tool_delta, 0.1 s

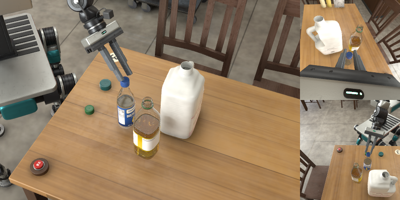R -66 945 915, 49 73 -47, -69 0 -72, 27. Camera 1205, 1 76 65, 100 -2 0

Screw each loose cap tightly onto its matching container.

R491497487502500498540
